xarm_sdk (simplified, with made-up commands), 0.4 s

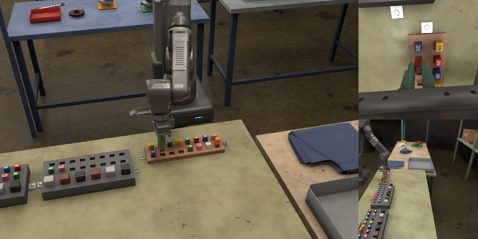R 429 -155 67, 0 0 -100, -100 -3 0, 12. Base. Camera 1478 -339 971, -78 18 -60, 23 97 0
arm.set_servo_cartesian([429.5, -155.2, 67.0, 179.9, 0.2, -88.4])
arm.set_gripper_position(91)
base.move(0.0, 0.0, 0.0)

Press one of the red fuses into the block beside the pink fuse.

arm.set_servo_cartesian([433.0, -207.7, 92.0, 180.0, 0.3, -58.8])
arm.set_gripper_position(0)
